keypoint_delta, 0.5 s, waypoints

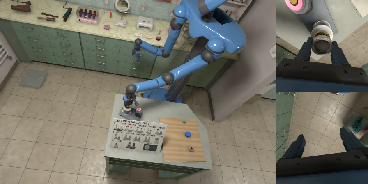R 173 1390 1374, 0 100 0, 50 0 -87, 94. L 104 1276 717, 0 100 -1, -89 -1 -47, 49. Base. Camera 2287, 12 83 55, 99 -15 0

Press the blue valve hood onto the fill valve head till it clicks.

R499501499501499501501499501 L500505499491501495511500505 B500500500
